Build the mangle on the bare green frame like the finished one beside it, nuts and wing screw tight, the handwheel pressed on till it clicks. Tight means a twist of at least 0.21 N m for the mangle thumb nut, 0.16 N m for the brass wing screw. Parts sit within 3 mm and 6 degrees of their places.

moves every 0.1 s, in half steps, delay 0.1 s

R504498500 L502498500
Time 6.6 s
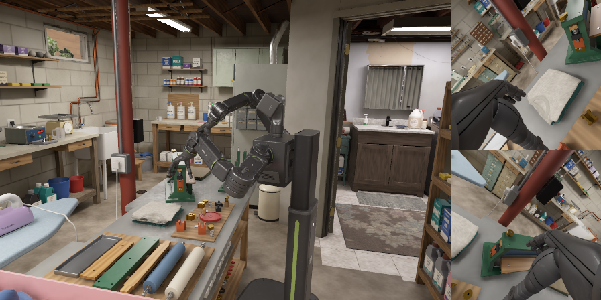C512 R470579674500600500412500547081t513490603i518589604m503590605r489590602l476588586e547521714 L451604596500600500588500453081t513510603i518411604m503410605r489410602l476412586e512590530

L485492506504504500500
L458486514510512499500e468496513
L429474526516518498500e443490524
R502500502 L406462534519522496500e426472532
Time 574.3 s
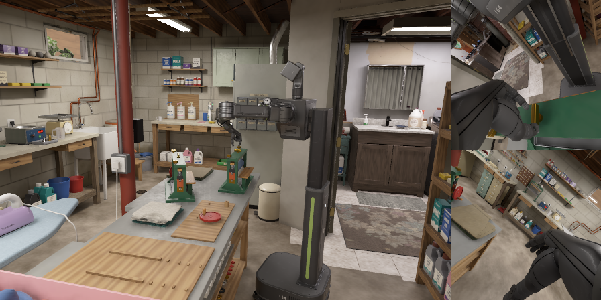C512 R555572884481598495403483517080t513493604i517586605m503585605r489586602l477585587e652540851 L518597757497600501405497470016t512481605i513440605m505463562r492466555l482467549e502537680

L410454404508434519500
L408456403508434519500
L406460403508432519500e547490384
L404464401508434519500e552490393
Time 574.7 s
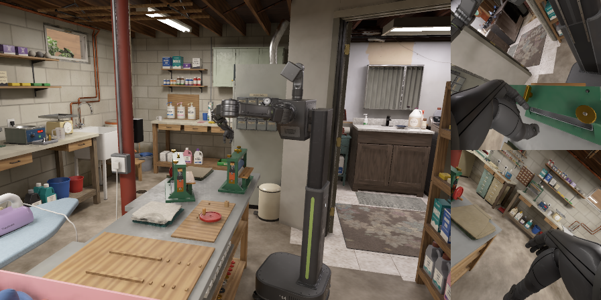C512 R555572884482598495403483517080t513493604i517586605m503585605r489586602l477585587e652540851 L503590743486599503422491439017t512481605i513440605m505463562r492466555l482467550e507532658

L402466399508432519500
L401468397508432519500
L401468397508432519500
L400470399508434519500
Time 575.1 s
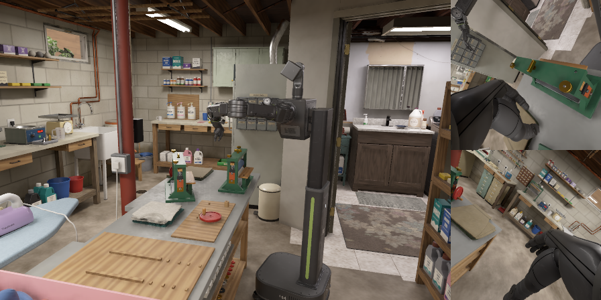C512 R555572884481598495403483517080t513493604i517586605m503585605r489586602l477585587e652539851 L487584727475597500451488414017t512481605i513440605m505463562r492466555l482467550e516531641

L400472399508434521500
L398472398506432521500
L399474396506432521500
L399474396506432521500
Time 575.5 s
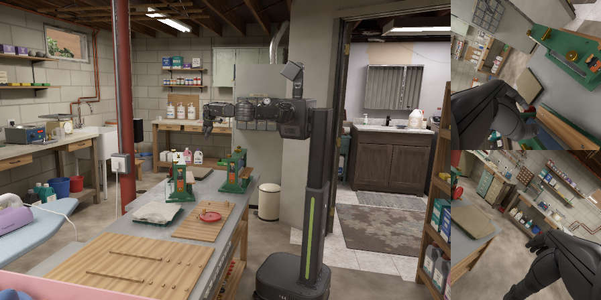C512 R555572884482598496403483517080t513493604i517586605m503585605r489586602l477585587e652539851 L470580710466594494488489401017t512481605i513440605m505463562r492466555l482467550e524534631

L398474398508432521500
L398474398508432521500
L398474398508434521500
L402476403506436519500
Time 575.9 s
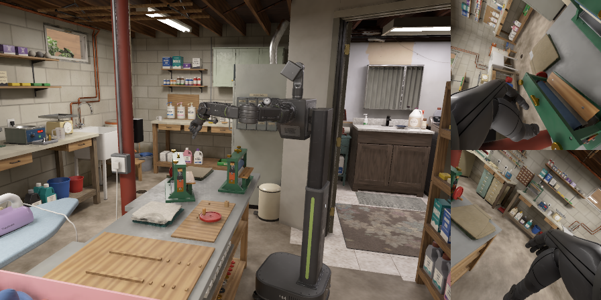C512 R554572884482598496403483517080t513493604i517586605m503585605r489586602l477585587e652539851 L453575694461591484526494404017t512481605i513440605m505463562r492466555l482467550e528536627

L409478410506442519500e495490510
L424480425504450517500
L440482441502460514500
L464488464
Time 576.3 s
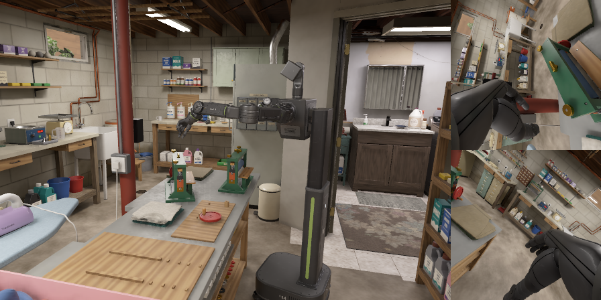C512 R554572884482598496403483517080t513493604i517586605m503585605r489586602l477585587e652539851 L438572679460588474557502418017t512481605i513440605m505463562r492466555l482467550e528535627

hold
L495496493500494502500
hold
hold
